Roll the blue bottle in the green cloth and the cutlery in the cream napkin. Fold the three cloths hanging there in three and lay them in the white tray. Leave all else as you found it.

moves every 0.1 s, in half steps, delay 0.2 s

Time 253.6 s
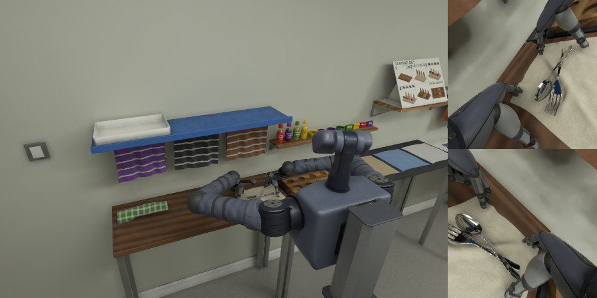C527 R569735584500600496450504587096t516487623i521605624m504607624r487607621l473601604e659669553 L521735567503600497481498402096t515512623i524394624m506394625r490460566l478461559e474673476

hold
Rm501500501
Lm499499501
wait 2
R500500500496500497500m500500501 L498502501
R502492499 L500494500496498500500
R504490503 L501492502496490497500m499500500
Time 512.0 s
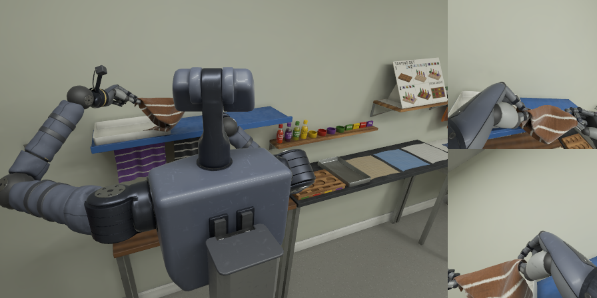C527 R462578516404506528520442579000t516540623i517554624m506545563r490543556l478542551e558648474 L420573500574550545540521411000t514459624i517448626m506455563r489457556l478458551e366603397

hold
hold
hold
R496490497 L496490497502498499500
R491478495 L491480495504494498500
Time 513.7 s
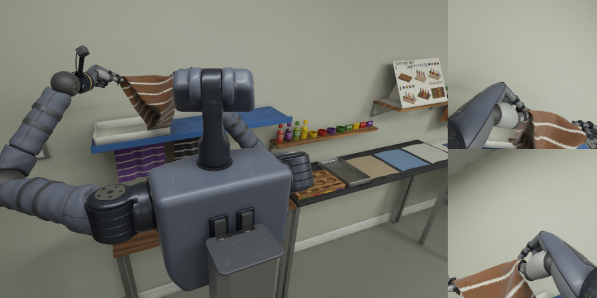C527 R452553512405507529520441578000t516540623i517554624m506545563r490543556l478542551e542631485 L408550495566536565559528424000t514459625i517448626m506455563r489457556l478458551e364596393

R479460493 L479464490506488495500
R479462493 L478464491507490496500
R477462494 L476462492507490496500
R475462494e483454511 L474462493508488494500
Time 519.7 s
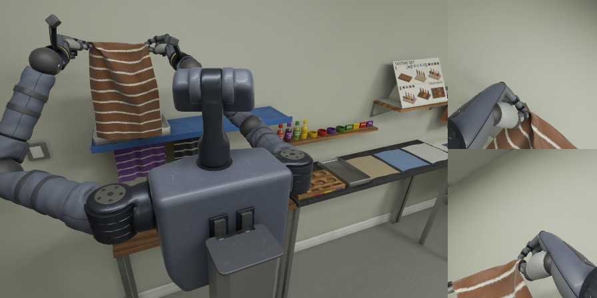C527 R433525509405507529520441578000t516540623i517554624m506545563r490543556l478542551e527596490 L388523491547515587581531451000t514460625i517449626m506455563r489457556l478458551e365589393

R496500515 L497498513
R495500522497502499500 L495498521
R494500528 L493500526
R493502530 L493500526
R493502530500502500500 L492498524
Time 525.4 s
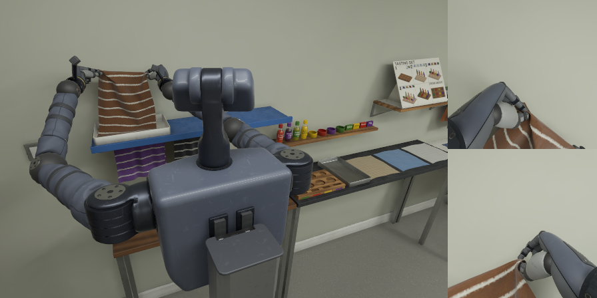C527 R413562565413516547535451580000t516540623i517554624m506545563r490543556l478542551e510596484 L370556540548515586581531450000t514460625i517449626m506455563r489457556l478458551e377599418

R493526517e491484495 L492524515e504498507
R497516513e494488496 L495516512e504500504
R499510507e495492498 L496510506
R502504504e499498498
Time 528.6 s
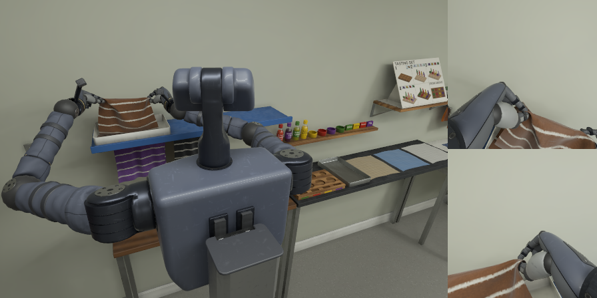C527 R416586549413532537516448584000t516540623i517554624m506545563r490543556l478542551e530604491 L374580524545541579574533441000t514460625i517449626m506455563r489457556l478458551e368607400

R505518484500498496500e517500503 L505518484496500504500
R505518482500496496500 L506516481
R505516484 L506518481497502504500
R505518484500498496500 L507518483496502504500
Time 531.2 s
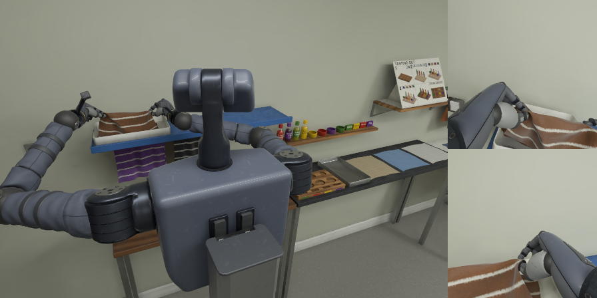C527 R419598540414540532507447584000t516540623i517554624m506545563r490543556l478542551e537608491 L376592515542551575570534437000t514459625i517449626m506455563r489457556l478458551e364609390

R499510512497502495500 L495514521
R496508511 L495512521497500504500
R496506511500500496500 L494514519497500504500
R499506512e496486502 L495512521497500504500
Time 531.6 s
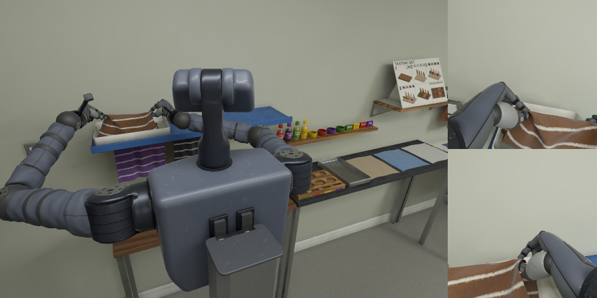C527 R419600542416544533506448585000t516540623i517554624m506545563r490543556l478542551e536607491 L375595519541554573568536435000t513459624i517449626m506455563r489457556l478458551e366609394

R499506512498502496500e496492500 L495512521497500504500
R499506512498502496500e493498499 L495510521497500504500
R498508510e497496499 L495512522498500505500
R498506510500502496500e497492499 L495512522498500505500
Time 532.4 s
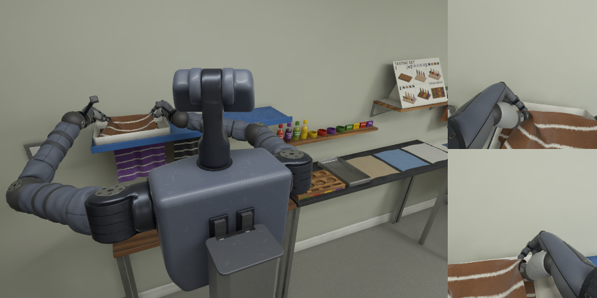C527 R418603548419549534504448586000t516540623i517554624m506545563r490543556l478542551e533604491 L373601529538559571565537434000t513459624i517449626m506455563r489457556l478458551e369609402

R500506513 L493512521497502504500
R497506513499502498500 L495512522497500504500
R497506513498502496500 L495510522500500504500
R497506513500502496500 L493508521500500504500
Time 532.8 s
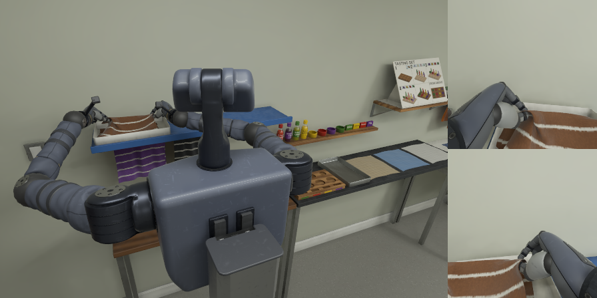C527 R417605550421551533503449586000t516540623i517554624m506545563r490543556l478542551e532604491 L371604533537562569563537432000t513459624i517449626m506455563r489457556l478458551e371608407

R497506513500502496500 L493510521497500504500
R497506513 L495510522497500504500
R497506513499500498500 L495510522497500504500
R498508514498500496500 L493510521497500504500
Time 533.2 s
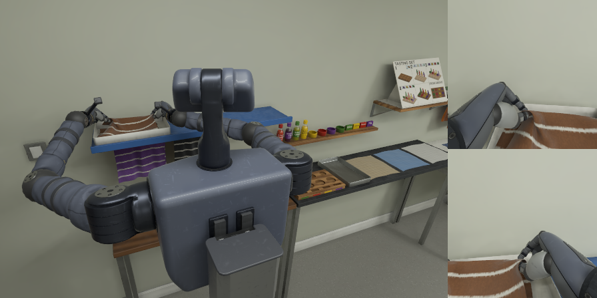C527 R417607553423554534503449586000t516540623i517554624m506545563r490543556l478542551e529603491 L370606538536564568562538432000t513459624i517449626m506455563r489457556l478458551e374608412

R497506513498502496500 L495508521
R498504510 L495506516499500503500
R498502505 L496502511
R499502503
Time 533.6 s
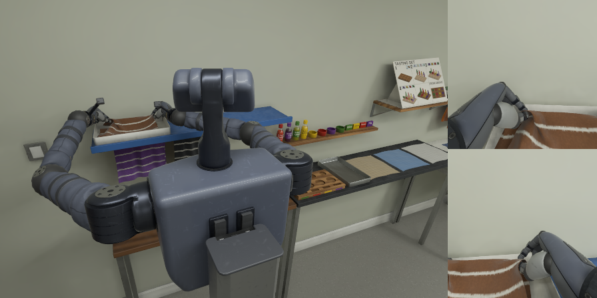C527 R416608556424556534502450587000t516540623i517554624m506545563r490543556l478542551e527603490 L369609543534566567561538431000t513459624i517449626m506455563r489457556l478458551e377607417

R500500500 L501500502
hold
hold
hold
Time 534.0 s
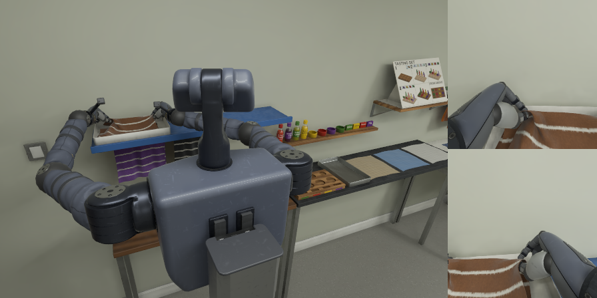C527 R416609557424556534503450587000t516540623i517554624m506545563r490543556l478542551e526603490 L368609545534566567561539431000t513459624i517449626m506455563r489457556l478458551e379606419

hold
Rt500504499i501496499m500500501r499500501 Lt502492497i501508497m500500501r500500501
Rt500499500i500501500m500500502r499500503l500499501 Lt502498499i500501499m500501505r500502504l500501501
Rt499495501i499505501m500500506r500498508l500499505 Lt502505500i499492500m500502508r500502508l501502505
Rt499494501i499506501m500499509r500498505l501498507 Lt502507500i499492500m500500506r500502508l501502508
Ri499505501r500499503 Lt502508500i499492499m500499504
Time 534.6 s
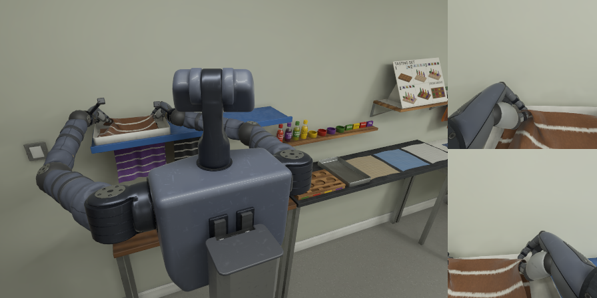C527 R416609557424556534503450587000t516539623i517555625m506545565r490543558l478541552e526603490 L368609545534566567561539431000t513460624i516447626m506456566r490458558l478459552e379606419

Rr500500502l501499504 Lt500504500i499496500m500499503r500501503
Rm500500502l500500502 Li500498500
Rt500498500r500500502l500500501 Lt500502500i500498500m500500502
Rt500495500i499504500m500500501r500500502 Lt500504500i500497500
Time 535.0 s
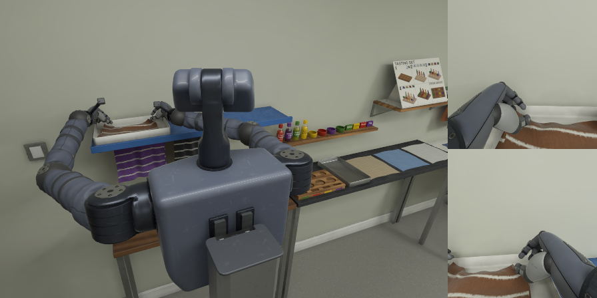C527 R416609557424556534503450587003t515534624i516561626m506544573r490541563l479539559e526603490 L368609545534566567561539431005t515467624i516439625m506455572r490460566l479461559e379606419

Lm500501501
Rr500499501 Lm500501501
Ri500501500
hold
hold
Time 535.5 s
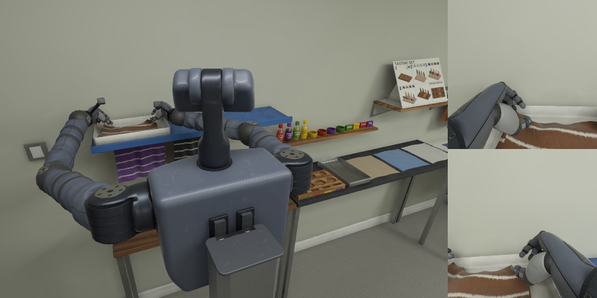C527 R416609557424556534503450587010t515529624i515564625m506544574r490540566l479539559e526603490 L368609545534566567561539431010t515471624i516437625m506456574r490460566l479461559e379606419

R504500500 L496498497
R510498502 L490496494
R518494505e516492505 L486494489
R524492504e521490507 L482492486
R528490502e526492507 L479488484
R528490502i500501500 L479488484t500501500i499498500
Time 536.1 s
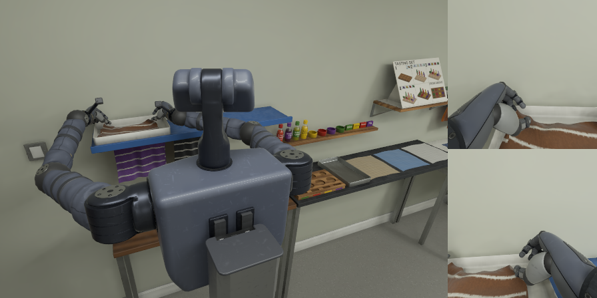C527 R418608558424556534503450587010t515529624i515564625m506544574r490540566l479539559e528602490 L366609544534567567561539431010t515471624i516437625m506456574r490460566l479461559e378606418

R525486501496500497500 L483486484498500501500
R521482501492500493500t500499500 L485484483495498498500
R519482497487500491500t500498500i499502500 L489480483492498497500t500502500i500498500
R518480496484502490500t500499500 L489478483492498497500t500501500
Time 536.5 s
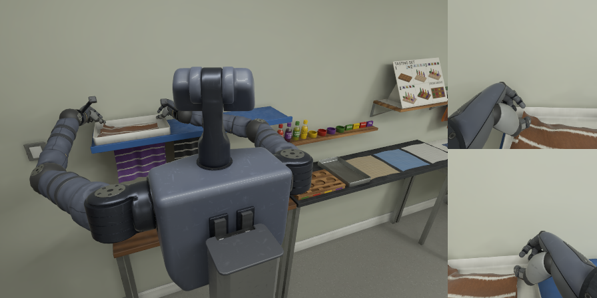C527 R424606558425557534503451587010t515529624i515564625m506544574r490540566l479539559e534600492 L362606540534567566561538430011t515471624i515435625m506456574r490460566l479461559e376605416

R518476496481502489500t500498500i499503500 L491478482491498495500t500502500i500497500
R517476494481500489500t500499500i500501500 L494478483489498496500i500499500
R514476493483500488500t500497500i500503500 L497476484489498496500t500503500i500498500
R512474492484502490500t500499500i500501500e496460496 L498478483489498496500t500502500
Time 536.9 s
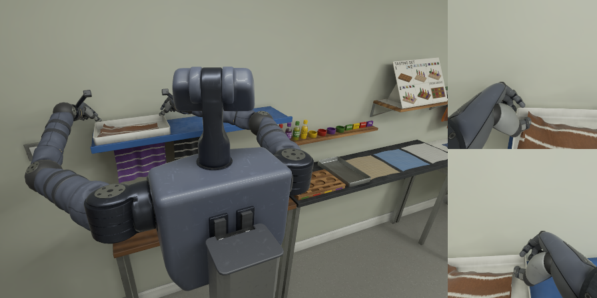C527 R427603558429564529501460592012t515528624i515566625m506544574r490540566l479539559e536592492 L359602537534570563562533429013t515472624i515434625m506456574r490460566l479461559e375601414

R509476491485502492500t500498500i500502500 L499480485492498497500i500498500e494478492
R505482493490500494500 L501486488495498498500
R503490496 L501490493
R502496499497500499500i500501500
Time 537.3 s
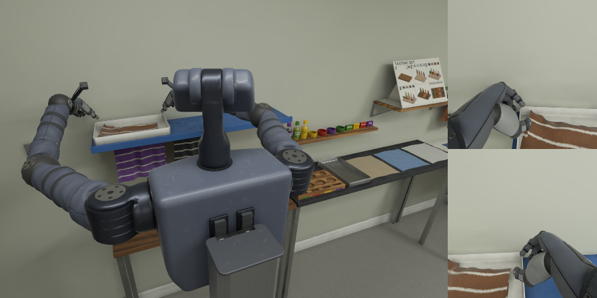C527 R431597556434573519499473596015t514526624i515568625m506544574r490540566l479539559e536585491 L359597533535574558565526428016t515475624i515432625m506456574r490460566l479461559e374597414

L501500502
R501500502500500500500
hold
hold
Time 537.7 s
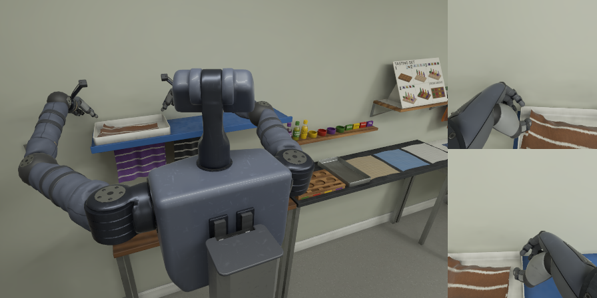C527 R431596555436575517498476597017t514525624i515569625m506544574r490540566l479539559e535584491 L359596532535574557565525428017t515475624i515431625m506456574r490460566l479461559e374596413

R507498488501502506500 L506496486504500496500
R515496477502502513500 L513494471510498493500
R521494465503502519500 L518492455515498490500
R524492455505504524500 L524492444520498486500
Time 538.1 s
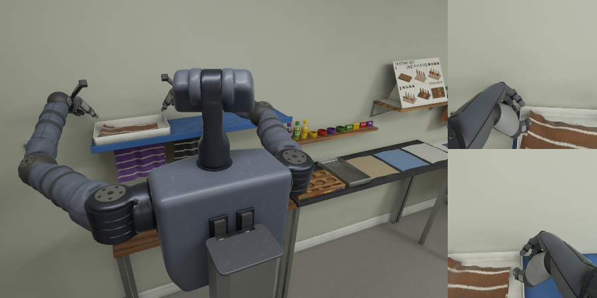C527 R431596554434573518499476597017t514525624i515569625m506544574r490540566l479539559e537584491 L359596531536573558565525429017t515475624i515431625m506456574r490460566l479461559e373596412

R528496448504504527500 L526494440521496483500
R525498447503504525500e550528502 L526498440521498483500
R526502449505504524500e545530500 L527502442519498484500
R526506449506502526500e542538499 L527504442520498486500
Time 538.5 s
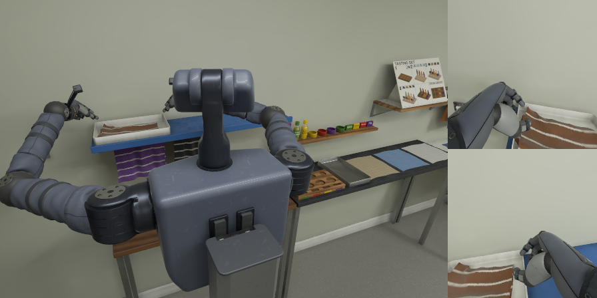C527 R436594545424561522506473596017t514525624i515569625m506544574r490540566l479539559e548590493 L364594521541561568570527434017t515475624i515431625m506456574r490460566l479461559e366603397

R525508447506502526500 L527508442522498485500
R525510447506502526500 L529510441523498484500
R526512445506502526500 L530512438522498487500
R526516445506502526500 L530516438522498487500
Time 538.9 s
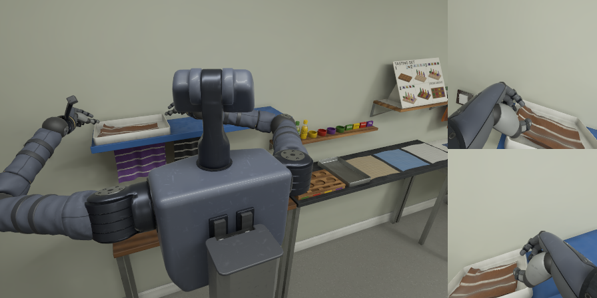C527 R441595534414544527514470594017t514525624i515569625m506544574r490540566l479539559e558598492 L370594508545544577575529440017t515475624i515431625m506456574r490460566l479461559e362609380

R525518443506502526500e519550488 L531518440522498485500
R524520446507502523500e519546488 L530520443522500485500e513538440
R519516457505502520500e511540490 L523518455517500489500e514534451
R511512472502502513500 L515514472512500492500e512532470
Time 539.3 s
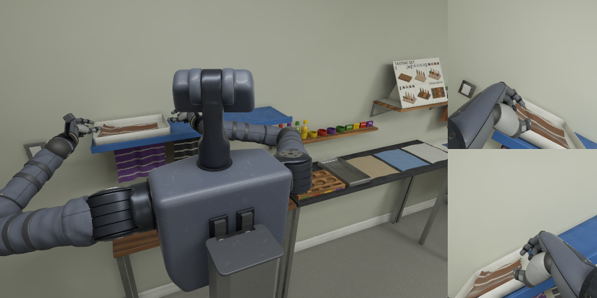C527 R447597522408525530522469593017t514525624i515569625m506544574r490540566l479539559e563610490 L376597495547526584579531447017t515475624i515431625m506456574r490460566l479461559e363616365

R505506488501500506500 L507506488
R499504498
R499502503
hold
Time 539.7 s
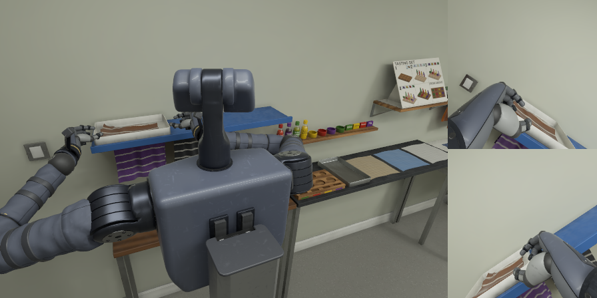C527 R450599515406515532526469592017t514525624i515569625m506544574r490540566l479539559e565616488 L380599487548515586581531450017t515475624i515431625m506456574r490460566l479461559e365622358

hold
hold
R500502500 L500502500
R500508500e500508500 L500510500e500510500
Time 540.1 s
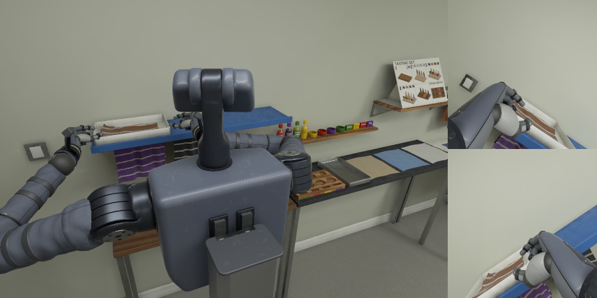C527 R449599515406515531526469592017t514525624i515569625m506544574r490540566l479539559e565616488 L380599488548515586581531450017t515475624i515431625m506456574r490460566l479461559e365622358

R500518500e500518500 L500518500e500520500
R500526500e500528500 L500526500e500528500
R500534500e500536500 L500534500e500536500
R500544500e500542500 L500544500e500544500
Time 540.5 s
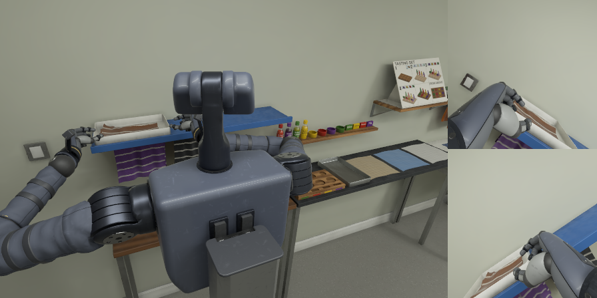C527 R450601515406515531526469592017t514525624i515569625m506544574r490540566l479539559e565618488 L380601488548515586581531450017t515475624i515431625m506456574r490460566l479461559e365624358

R500550500e500548500 L500552500e502550499
R500552500e501552497 L500554500e502552499
R500550500e501550497 L500550500e502548499
R500544500e500544500 L502544499e500544500
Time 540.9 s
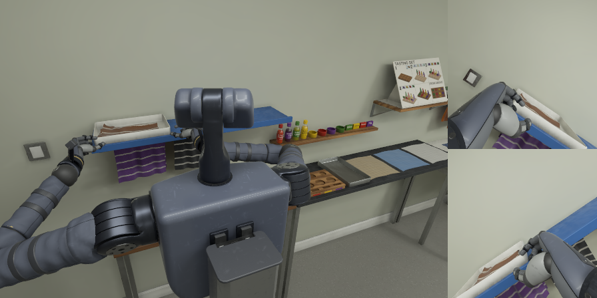C527 R449611515406515531526469592017t514525624i515569625m506544574r490540566l479539559e565627488 L380611488548515586581531450017t515475624i515431625m506456574r490460566l479461559e365633358

R502540499e500542500 L502540499e500542500
R502542499e500542500 L500540500e500542500
R500540500e500540500 L500538500e498540501
R500540500e498540501 L500540500e500540500
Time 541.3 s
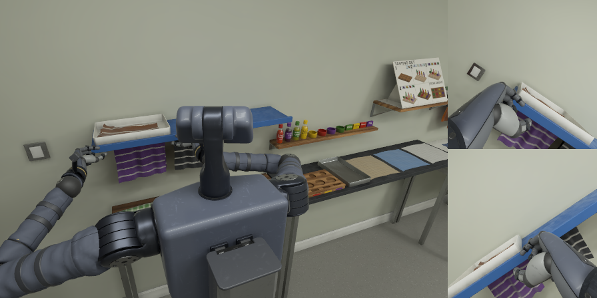C527 R449621515406515531526469592017t514525624i515569625m506544574r490540566l479539559e565638488 L380621488548515586581531450017t515475624i515431625m506456574r490460566l479461559e366644358

R500538500e500540500 L500540500e500540500
R500540500e500540500 L500542500e500540500
R500540500e500540500 L502540499e500540500
R502542499e500542500 L502540499e500540500
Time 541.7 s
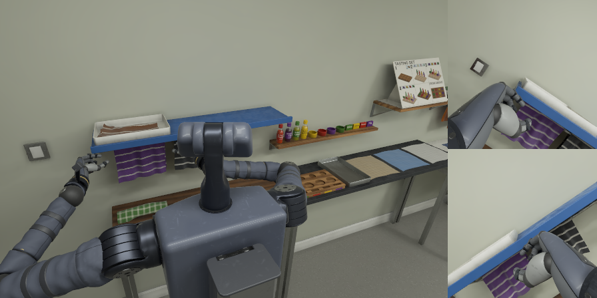C527 R449630515406515531526469592017t514525624i515569625m506544574r490540566l479539559e565647488 L380630488548515586581531450017t515475624i515431625m506456574r490460566l479461559e366653358

R502542499e500542500 L500542500e500542500
R500544500e500542500 L500542500e500544500
R500542500e498542501 L500542500e500542500
R500540500e498542501 L500540500e500542500
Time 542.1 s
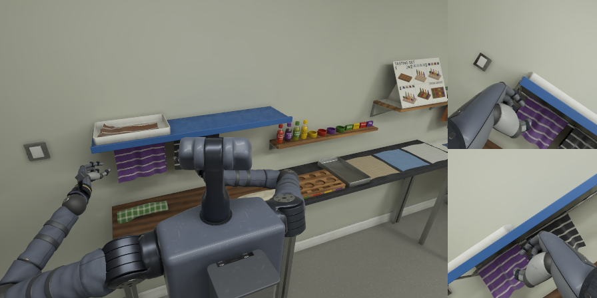C527 R450640515406515531526469592017t514525624i515569625m506544574r490540566l479539559e565656488 L380639488548515586581531450017t515475624i515431625m506456574r490460566l479461559e366662358

R500540500e500542500 L500540500e500542500
R500540500e500542500 L500542500e500542500
R500542500e500542500 L502544499e500542500
R500542500e500542500 L500542500e500542500
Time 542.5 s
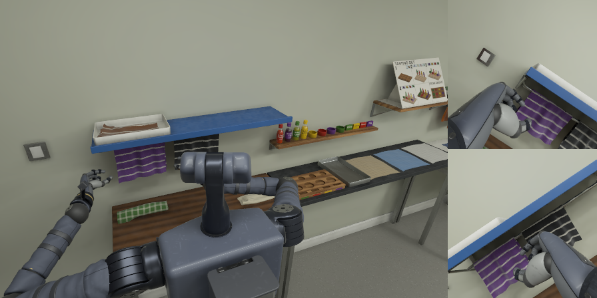C527 R450649515406515531526469592017t514525624i515569625m506544574r490540566l479539559e565665488 L380648488548515586581531450017t515475624i515431625m506456574r490460566l479461559e366671358

R500542500e500542500 L500540500e500540500
R501538497e500538500 L500536500e498538501
R501530497e499534503 L502530499e496534502
R500520500e499526503 L502520499e496524502
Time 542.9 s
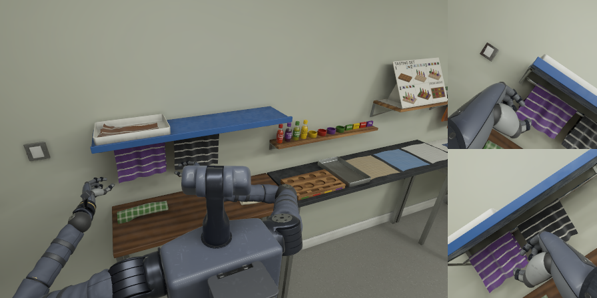C527 R449658515406515531526469592017t514525624i515569625m506544574r490540566l479539559e565674488 L380658488548515586581531450017t515475624i515431625m506456574r490460566l479461559e366680358

R500510500 L500512500e498512501
hold
hold
hold
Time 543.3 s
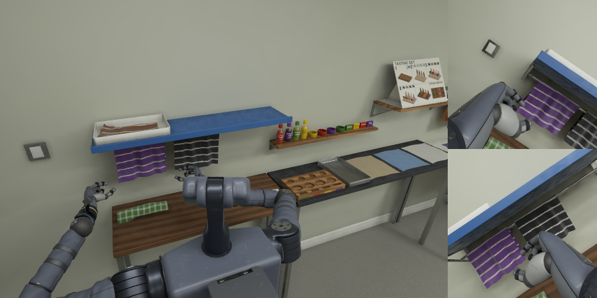C527 R449663515406515531526469592017t514525624i515569625m506544574r490540566l479539559e565680488 L380663488548515586581531450017t515475624i515431625m506456574r490460566l479461559e365686358

hold
R495500512 L496500511500498500500
R486496522 L495498522
R478494533500502500500 L494498537
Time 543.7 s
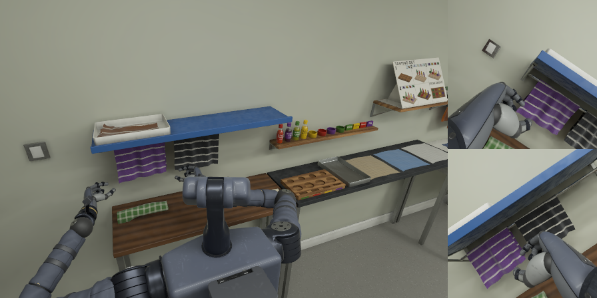C527 R449663515406515531526469592017t514525624i515569625m506544574r490540566l479539559e565680488 L380663488548515586581531450017t515475624i515431625m506456574r490460566l479461559e365686358

R474492542e474492506 L490498547502498499500
R470492544500502500500e472488507 L489498550
R472494543e470490506 L489498550499498498500
R474494542499502503500e471494505 L489496550499496498500
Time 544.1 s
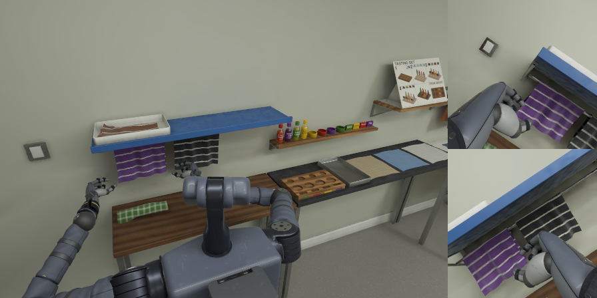C527 R444661523407515532527469591017t514525624i515569625m506544574r490540566l479539559e561679489 L378662497547514587582531451017t515475624i515431625m506456574r490460566l479461559e365688366

R475494544 L489496550
R473494545500502500500 L490498552
R473494545500502500500 L490498552500498500500
R473496545500504500500e463514498 L489500550502496499500
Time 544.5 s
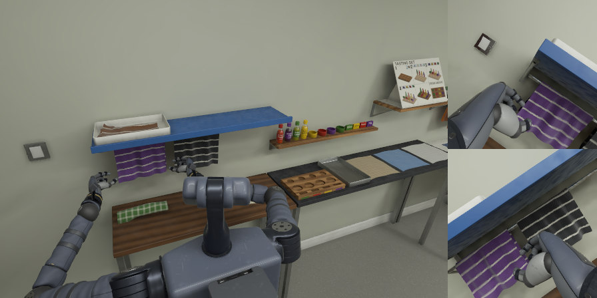C527 R438660533407514533528470591017t514525624i515569625m506544574r490540566l479539559e555678491 L376661508546514588583530452017t515475624i515431625m506456574r490460566l479461559e366689378

R475498544 L489500550
R475500544 L489500550500496500500
R476496543501502502500 L489498550
R476498543 L489500550e511486546
